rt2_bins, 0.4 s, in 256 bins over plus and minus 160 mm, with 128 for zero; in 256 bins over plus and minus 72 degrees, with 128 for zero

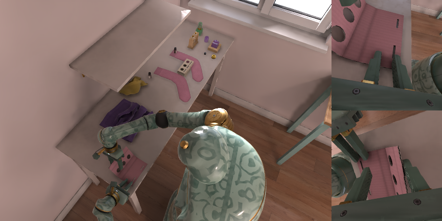R 503 -17 83, -20 30 -93, 94 -22 -27, 56. L 420 33 18, -16 -82 -56, -98 20 -1, 20. Base. Camera 143 293 1226, 17 -53 -83, -94 -33 2

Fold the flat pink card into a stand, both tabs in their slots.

0 126 129 129 128 128 128 126 128 128 128 128 128 128 209 128 128 128
